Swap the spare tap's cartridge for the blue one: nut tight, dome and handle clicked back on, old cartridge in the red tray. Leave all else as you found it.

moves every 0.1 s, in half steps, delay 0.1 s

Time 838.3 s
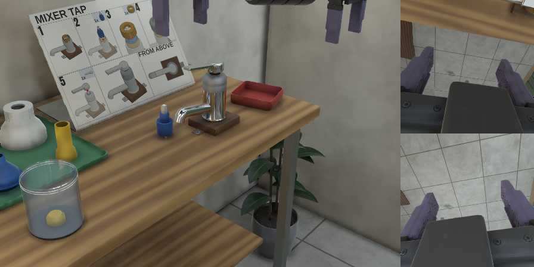C529 R580590527500600500566500575094e626542449 L491573488500600500567500574094e523528405

hold
B501499504
B503497513
B506494526
B510491540
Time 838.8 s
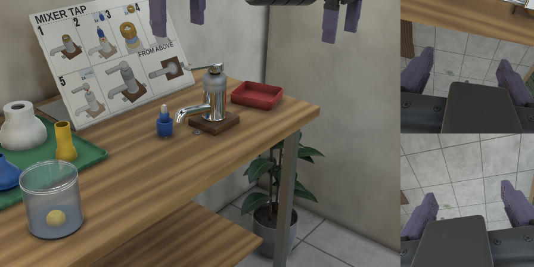C529 R578590527500600500565500576094e626542451 L489574487500600500565500576094e523528404

B513489551
B515487560
B516486566
B517485571
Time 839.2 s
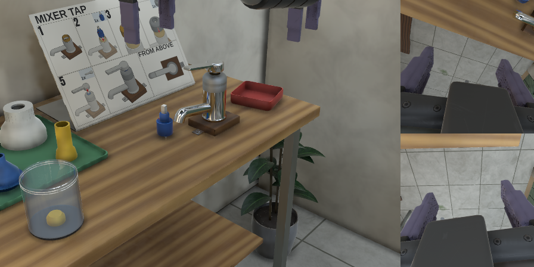C529 R554590532500600500551500586094e617542463 L475573476500600500551500586094e522528401

B518484573
B518484573
B517485570
B515487564
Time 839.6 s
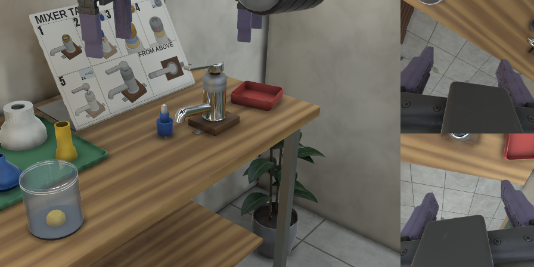C529 R524590531500600500530500595094e601542477 L459573459500600500531500595094e522528396

B513488556
B511490546
B509492535
B506495523
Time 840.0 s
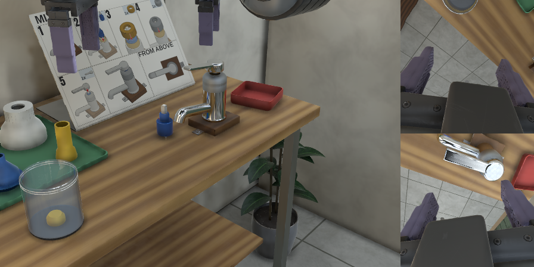C529 R503590526500600500514500599094e586542486 L450573444500600500515500599094e523528392

B502498510
hold
hold
hold
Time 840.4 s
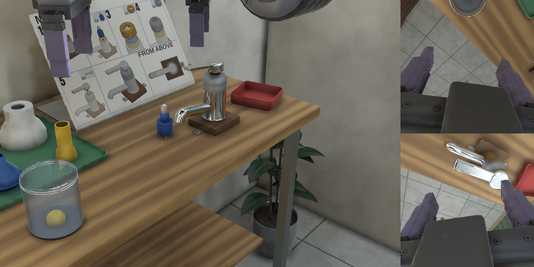C529 R500590524500600500511500599094e582542488 L449573441500600500512500599094e523528391

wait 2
R500504500 L500504500
R500516500e500516500 L500516500e500516500
R500532500e500534500 L500532500e500534500
R502542499e500542500 L502542499e500542500
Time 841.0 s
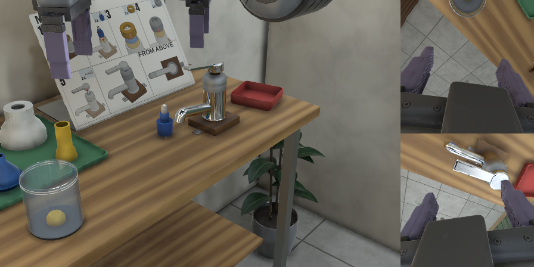C529 R499592524500600500511500599094e582543487 L449575441500600500512500599094e523529391

R500540500e500540500 L500540500e500540500
R500530500e500534500 L498530501e500534500
R500512500e500518500 L500512500e500518500
hold
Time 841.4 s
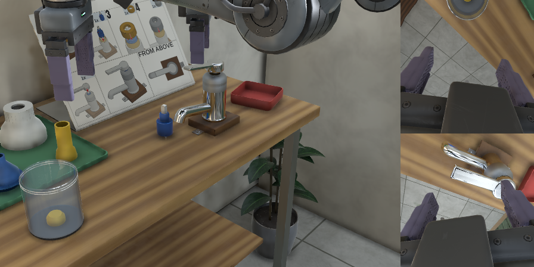C529 R500600524500600500511500599094e582552487 L449583441500600500512500599094e523538391

hold
R500502500
L500502500
hold
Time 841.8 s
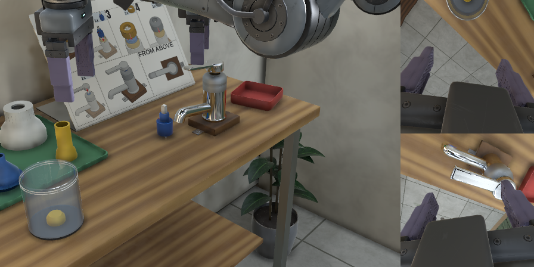C529 R499601524500600500511500599094e582553487 L449584441500600500512500599094e523539391

hold
hold
Le509504502
hold
hold
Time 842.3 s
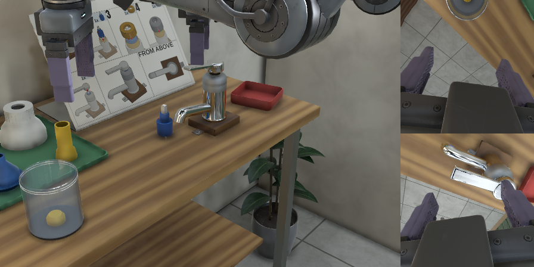C529 R499601524500600500511500599094e582553487 L449584441500600500512500599094e524539392

R505502509500484500480 L515500481
R512502521500462500500 L532500458e539528475
R521504531500440500500 L548502435e558538463
R526506542500424500500 L558502419
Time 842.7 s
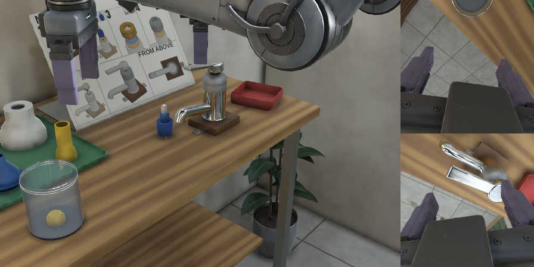C529 R501601527500600500498500600094e582553486 L452584437500600500512500599094e528542389

R527506546500416500500 L565502413
R527506544500418500500 L566502415
R520504536500436500500 L553500431
R515504523500460500500 L536500450
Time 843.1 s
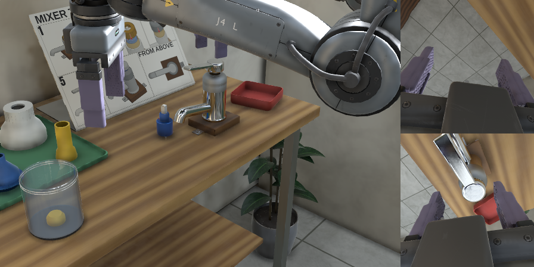C529 R506602536500600500441500580074e578553483 L466584418499600500512500599094e545550378

R506502513502480499500 L518500474
R501500504
hold
hold
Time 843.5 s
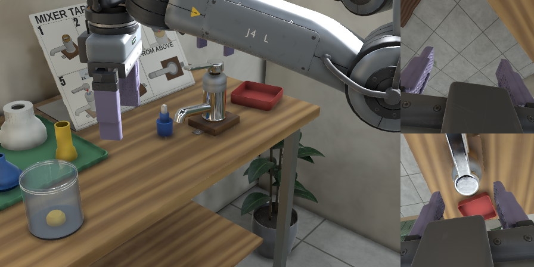C529 R508603540500600500426500567074e577553483 L471584412500600500512500599094e551552374

R502514499500500500490
R500530500 L500500500
R500540500500498500500
R500542500
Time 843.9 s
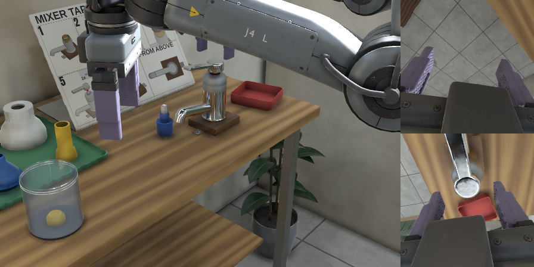C529 R508606539500600500426500567074e578553484 L471584412500600500512500599094e551552374

R502534499
R502524499
R500512500
hold
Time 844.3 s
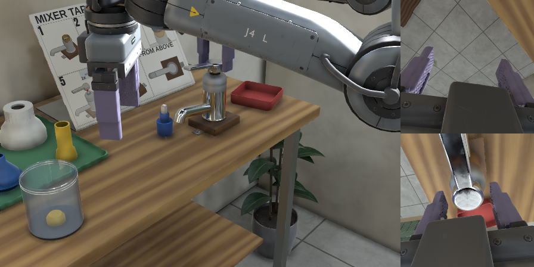C529 R509614539500600500425500567064e580553486 L471584412500600500512500599094e551552374

hold
R499500498500500500465
hold
R500500500
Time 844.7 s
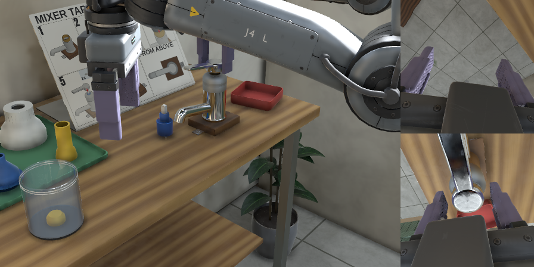C529 R508614539500600500425500567064e580553486 L471584412500600500512500599094e551552374

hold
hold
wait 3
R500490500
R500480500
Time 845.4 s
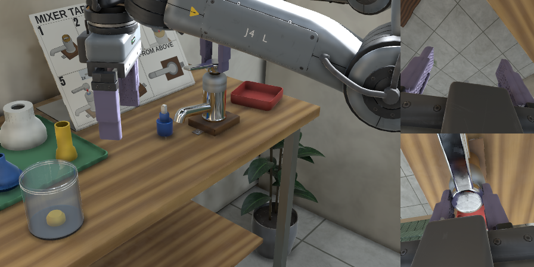C529 R508614539500600500425500567043e580553487 L471584412500600500512500599094e551552374

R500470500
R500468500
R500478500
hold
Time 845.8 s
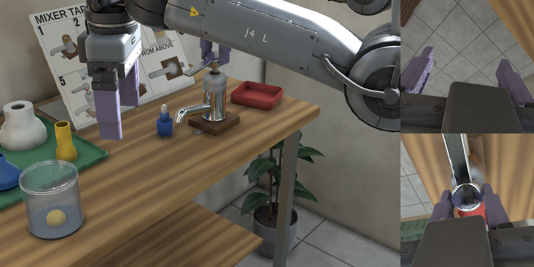C529 R508608539500600500425500567044e579553484 L471584412500600500512500599094e551552374

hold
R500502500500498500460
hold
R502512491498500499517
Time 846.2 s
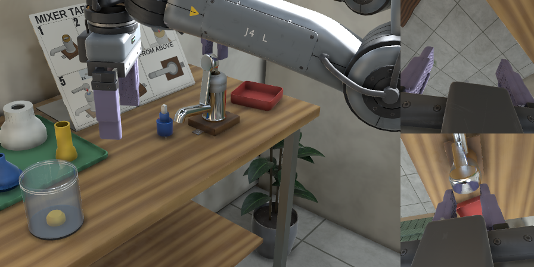C529 R508606540500600501425499566034e579553484 L471584412500600500512500599094e551552374

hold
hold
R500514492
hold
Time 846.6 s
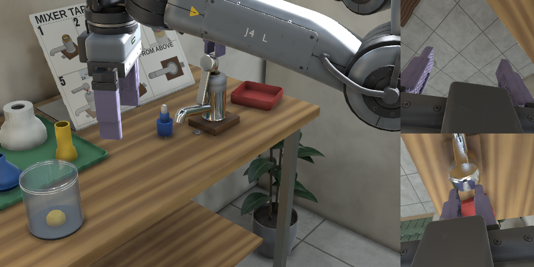C529 R508606540500600500425500566011e578553484 L471584412500600500512500599094e551552374

hold
hold
hold
hold
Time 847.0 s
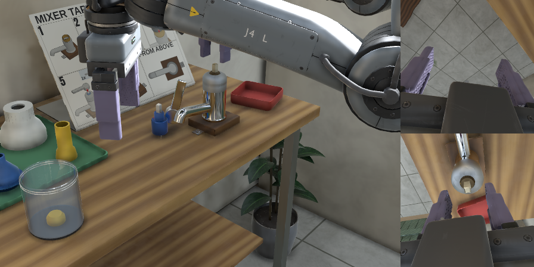C529 R508608539500600500425500566051e578553484 L471584412500600500512500599094e551552374

R495506497
R492512492
R489514489
R489510489
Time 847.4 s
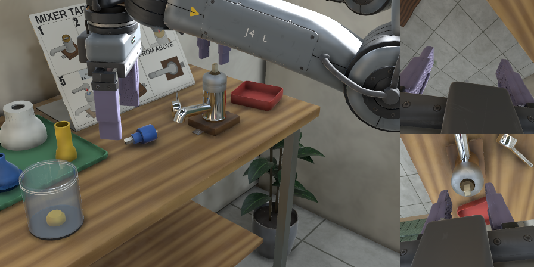C529 R507609538500600500425500566051e579553485 L471584412500600500512500599094e551552374

R492504492
R497502497
hold
R500500500500500500478
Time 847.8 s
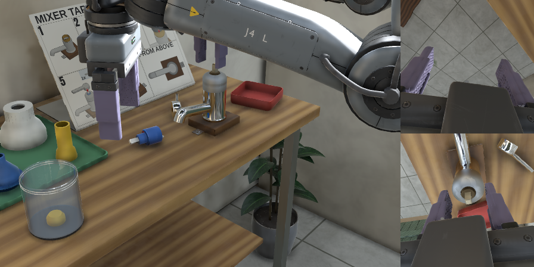C529 R506610537500600500425500566051e579553486 L471584412500600500512500599094e551552374

R500500500
hold
hold
hold
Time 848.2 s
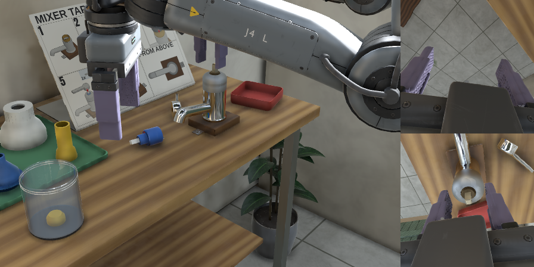C529 R506610537500600500425500566049e579553486 L471584412500600500512500599094e551552374

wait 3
R500500500500500500540
R500500500500500500540
R500500500500500500540
R500500500500500500540
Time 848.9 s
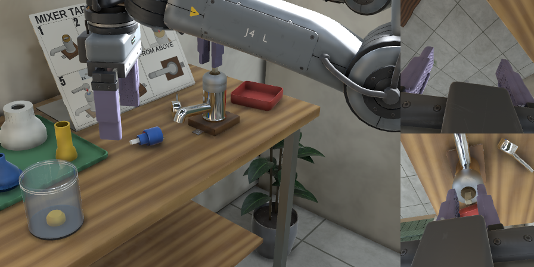C529 R506610537500600500425500566029e579553486 L471584412500600500512500599094e551552374

R500500500500500500540
R500500500500500500532
hold
hold
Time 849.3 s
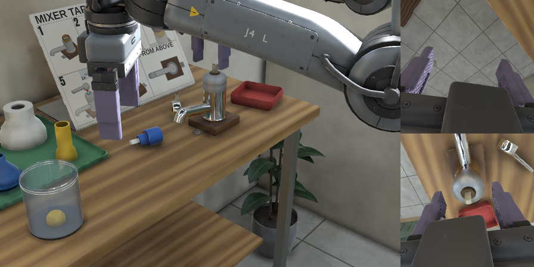C529 R506610537500600500425500566069e579553486 L471584412500600500512500599094e551552374

hold
hold
R503508503500506500500
R508520508500516500500
R511530511500524500500
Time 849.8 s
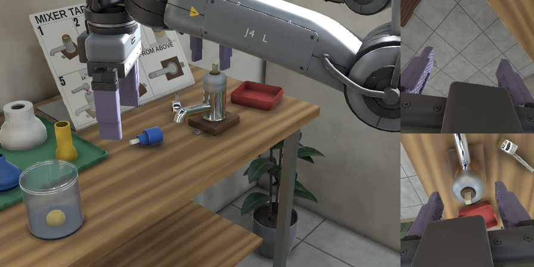C529 R506611537500600500426500568078e579553486 L471584412500600500512500599094e551552374

R511536511500530500500
R508540508500532500500
R505542503501534502500
R502536501502530501500
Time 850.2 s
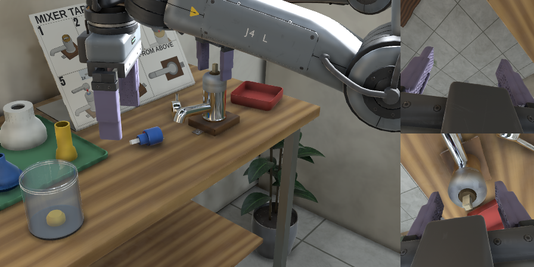C529 R508619539501600499443501582078e581553488 L471584412500600500512500599094e551552374

R500528500502524499500
R501518502500516500500
R500508500
hold
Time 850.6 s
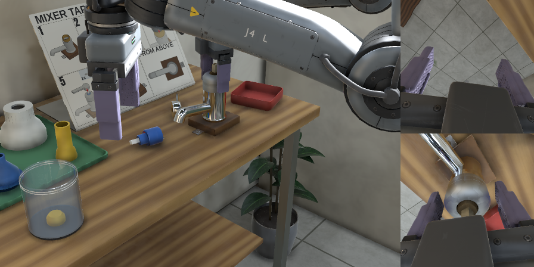C529 R508625539500600500459500591078e581553489 L471584412500600500512500599094e551552374

hold
R500500500500500500466
R500500500
hold
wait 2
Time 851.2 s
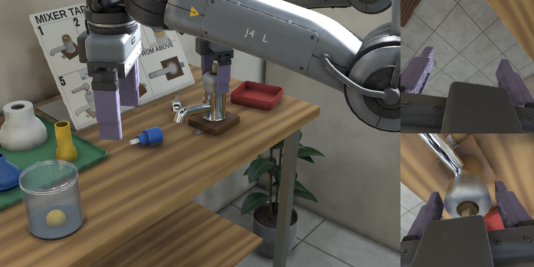C529 R509626539500600500460500591076e581553489 L471584412500600500512500599094e551552374

hold
hold
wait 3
R500492500
R500482500
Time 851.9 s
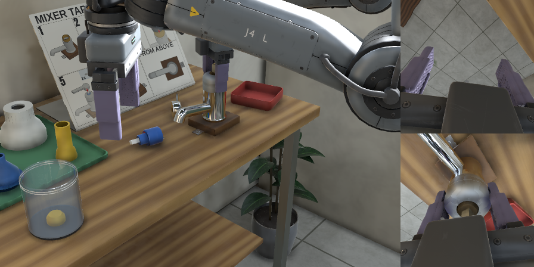C529 R508626539500600500460500591059e581553489 L471584412500600500512500599094e551552374

R500472500
R500462500
R500448500
R500438500
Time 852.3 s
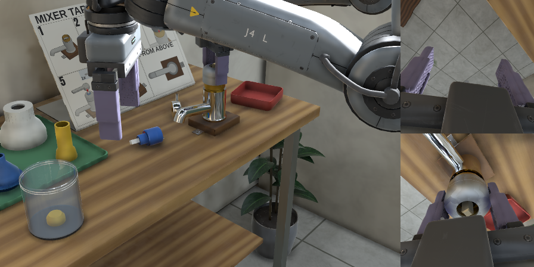C529 R508619539500600500460500591059e582553487 L471584412500600500512500599094e551552374

R500444500
R500460500
R499480498
hold
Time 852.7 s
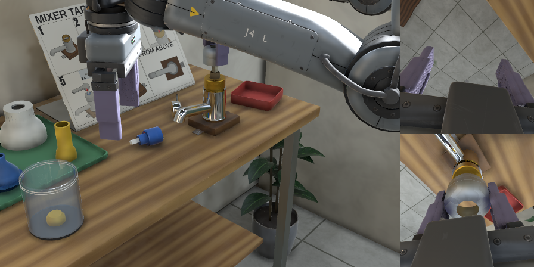C529 R509608539500600500459500591058e581553485 L471584412500600500512500599094e551552374

hold
hold
R499498525500502500500
R496496553500506500500
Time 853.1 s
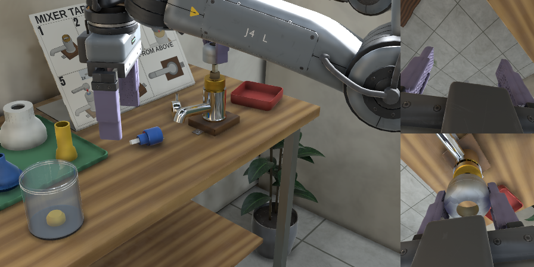C529 R509607540500600500460500591058e581553485 L471584412500600500512500599094e551552374

R492502577500514500500
R492516590500522500500
R494530589500530500500
R494540583502534499500
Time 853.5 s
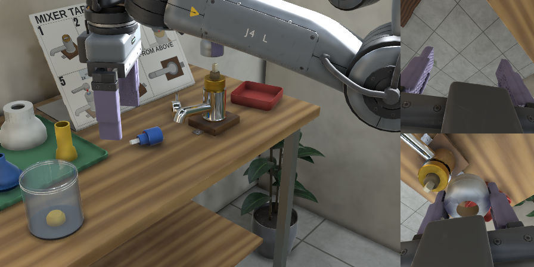C529 R507609557500600499472501596058e572553492 L471584412500600500512500599094e551552374

R495550570502538499500
R496558561502538499500
R498566551502538499500
R498576544502538501500
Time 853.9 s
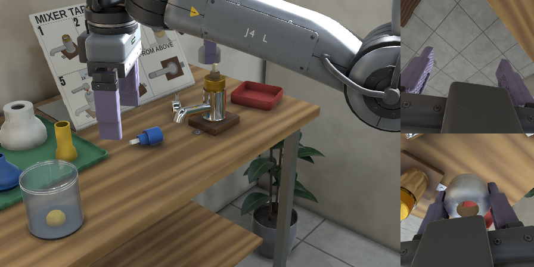C529 R506621572501600499500501600058e565550505 L471584412500600500512500599094e551552374

R498588532502534501500
R500594521502530499500
R499586511502520499500
R499574502502510499500
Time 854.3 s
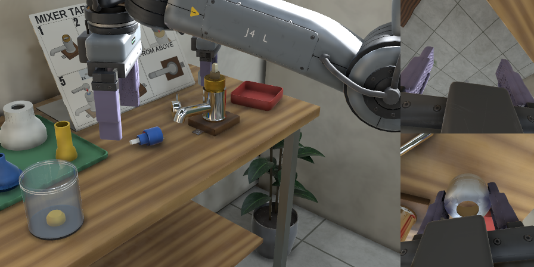C529 R505638578500600499523501597058e557546514 L471584412500600500512500599094e551552374

R501550498
R502528499
R500514500
R500506500500500500516
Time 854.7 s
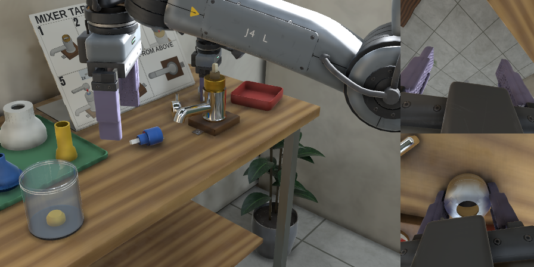C529 R505650579500600500527500596058e551542522 L471584412500600500512500599094e551552374

hold
hold
hold
hold
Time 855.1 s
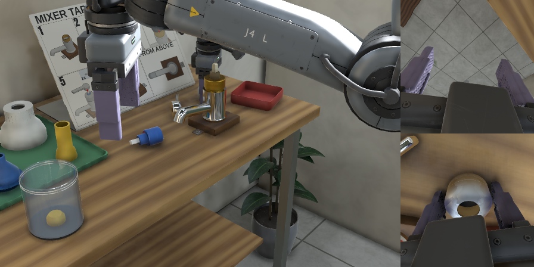C529 R505651579500600500527500596074e551541522 L471584412500600500512500599094e551552374

hold
hold
hold
R500476500
R500450500500500500496
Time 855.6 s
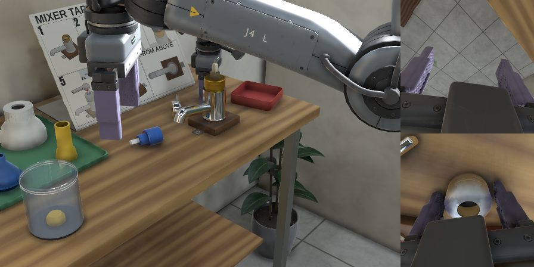C529 R505651579500600500527500596074e550541522 L471584412500600500512500599094e551552374

R501426496498502501500
R500408494498504501500
R501402483500508500500
R503404468500512500500
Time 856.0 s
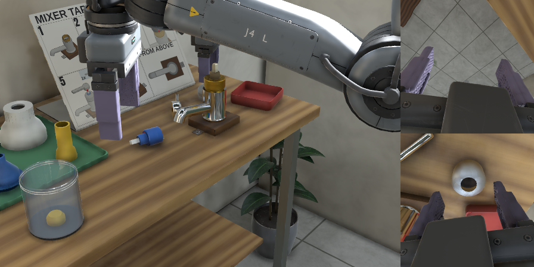C529 R505632578500600500529500596071e558547513 L471584412500600500512500599094e551552374

R503412451498518501500
R504420441498522501500
R505434430499528498500
R507450421499532498500
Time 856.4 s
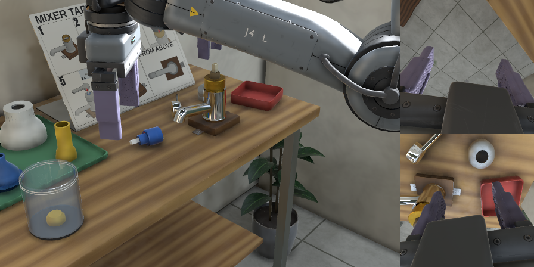C529 R506613567499600501543500590070e566551501 L471584412500600500512500599094e551552374

R506464417498536499500
R507478413498540499500
R507494413498546501500
R506510419498548501500
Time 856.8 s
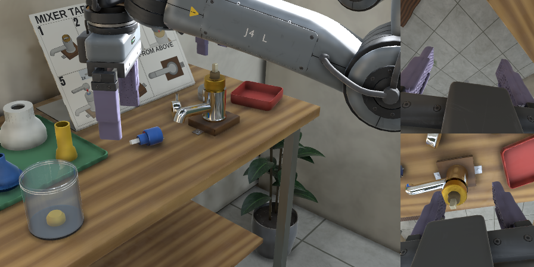C529 R508606549500600500567500574070e577553494 L471584412500600500512500599094e551552374

R504526449500552500500
R501536481500556500500
R499538496498570501500
R499534498500586500500
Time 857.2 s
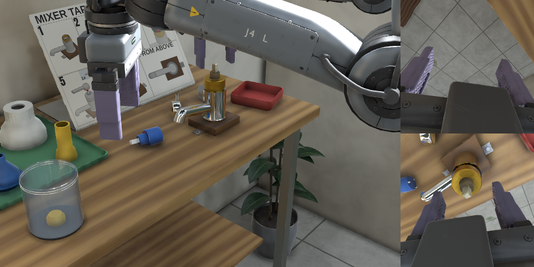C529 R508612539499600500592500539070e582553489 L471584412500600500512500599094e551552374

R501530498499592498500
R500526500500592500500e460498492
R500522500500594500500
R499518498500592500500
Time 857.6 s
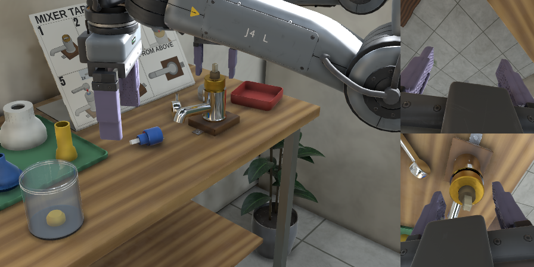C529 R508619539499600500595501469070e575553487 L471584412500600500512500599094e551552374

R500514500499592498500
R500508500499592498500
R500506500501592498500e461492486
R502506499501592498500e473494487
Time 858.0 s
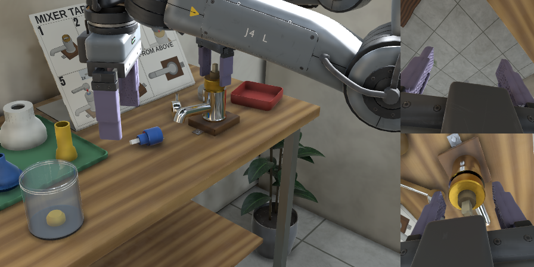C529 R508621539500600500551500414070e565552483 L471584412500600500512500599094e551552374

R500506500500594500500e485498492
R500506500500594500500e490498493
R500506500502592499500e487496491
R498506501502588499500e487496491
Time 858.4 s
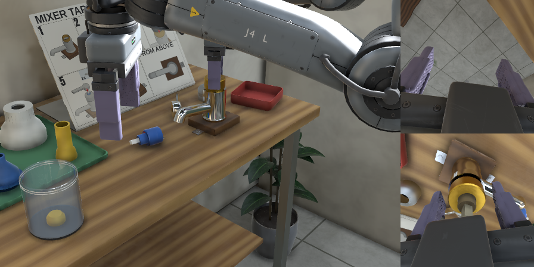C529 R508623539500600500481500402070e561551481 L471584412500600500512500599094e551552374

R500508500500572500500
R502508499500548500468
R499504498500526500500
hold
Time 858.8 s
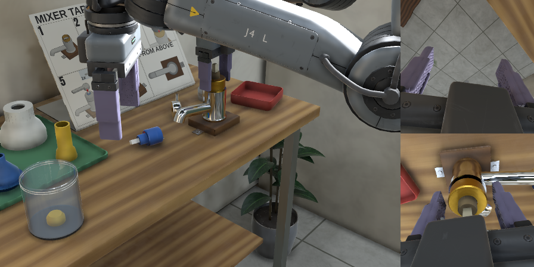C529 R508624539500600500438500421070e556549478 L471584412500600500512500599094e551552374

hold
hold
hold
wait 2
R498500501500474500500e520506511
